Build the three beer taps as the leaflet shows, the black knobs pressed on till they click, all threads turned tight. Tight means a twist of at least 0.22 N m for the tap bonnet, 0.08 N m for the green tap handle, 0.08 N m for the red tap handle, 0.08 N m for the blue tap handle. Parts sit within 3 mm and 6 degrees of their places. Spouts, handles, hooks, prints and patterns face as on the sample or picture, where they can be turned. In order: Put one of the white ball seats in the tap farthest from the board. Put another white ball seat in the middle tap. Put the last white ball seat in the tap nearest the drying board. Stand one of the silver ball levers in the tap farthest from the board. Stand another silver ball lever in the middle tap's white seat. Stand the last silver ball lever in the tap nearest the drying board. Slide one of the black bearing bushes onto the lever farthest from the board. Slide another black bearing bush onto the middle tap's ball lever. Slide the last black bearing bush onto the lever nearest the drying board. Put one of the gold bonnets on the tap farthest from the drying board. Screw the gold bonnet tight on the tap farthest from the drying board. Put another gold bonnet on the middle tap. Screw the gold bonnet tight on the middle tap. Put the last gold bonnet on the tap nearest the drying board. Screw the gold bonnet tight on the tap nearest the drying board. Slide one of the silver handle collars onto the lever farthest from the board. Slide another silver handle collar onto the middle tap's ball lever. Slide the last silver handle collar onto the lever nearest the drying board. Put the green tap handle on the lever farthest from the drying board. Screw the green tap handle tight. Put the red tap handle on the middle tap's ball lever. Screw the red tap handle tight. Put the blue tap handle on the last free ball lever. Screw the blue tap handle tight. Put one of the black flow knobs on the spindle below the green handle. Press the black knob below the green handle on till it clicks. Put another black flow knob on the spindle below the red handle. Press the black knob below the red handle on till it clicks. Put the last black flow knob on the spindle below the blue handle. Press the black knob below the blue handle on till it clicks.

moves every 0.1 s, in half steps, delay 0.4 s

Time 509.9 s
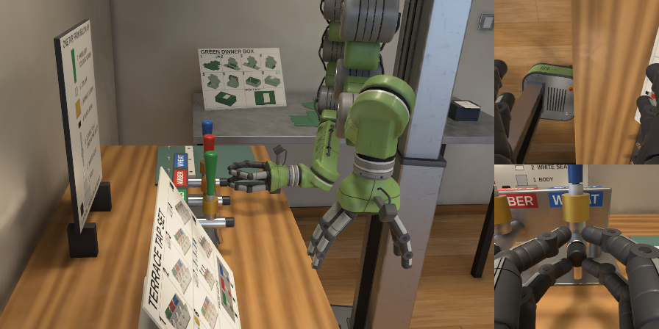C523 R498637550401500489489500599006t518490647i518511647m482511647r482489647e575601624 L552610416500600500400500493126t518574647i518426647m482426647r482574647e563572488

R487500500t500520489i500471483m500471482r500529482
R480500498t500527483i500462473m500462473r500538473
R475498497t500520489i500471483m500471483r500529483
R470498498498500501500t500512494i500482490m500482491r500518491
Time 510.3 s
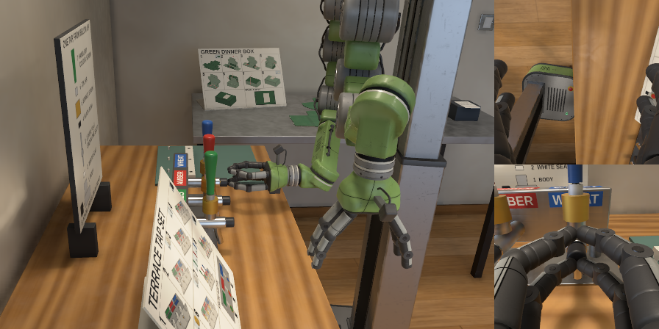C523 R498637551401501489489500599000t518494647i518507647m482506647r482494647e576601624 L552610416500600500400500493126t518574647i518426647m482426647r482574647e563572488

R466500499t500504497i500492496m500492497r500508497
R465500497t500500499i500497498m500498499r500503499
Ri500497498m500498500r500503500
Rt500501499m500499501r500502501
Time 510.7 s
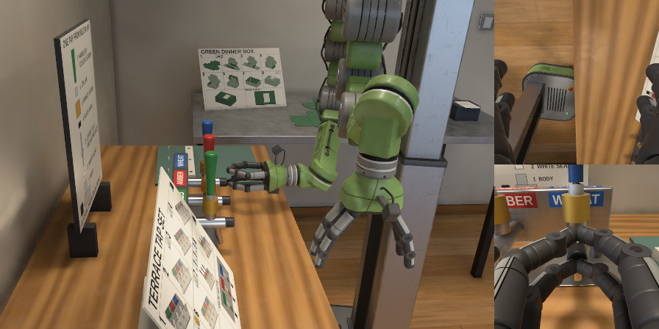C523 R497637550401501489489500599000t518496646i518506646m482504645r482495645e576601623 L553610416499600500400499493126t518574647i518426647m482426647r482574647e563572488

hold
R472500500t500501499i500498499m500500502r500500502
R479500499t500491501i500508501m500512504r500489504
R490500500t500471503i500529503m500533506r500468506
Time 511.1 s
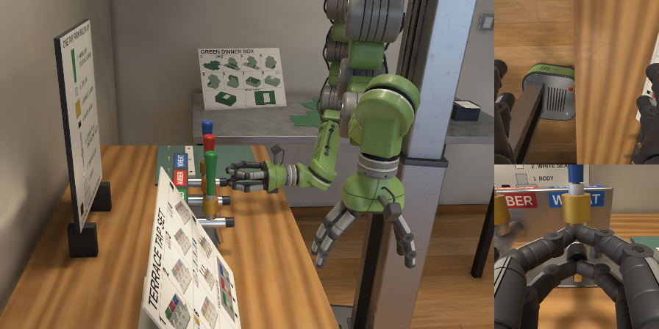C523 R496637550401501489489500599000t518494646i518507646m482505643r482495643e576601623 L553609417500600500400500493126t518574647i518426647m482426647r482574647e563572488

R504500502t500459501i500541501m500547504r500453504
R518498504t500466499i500536500m500548503r500452503
R541496506t500482498m500529499r500471499
R560490508i500509499m500509499r500491499
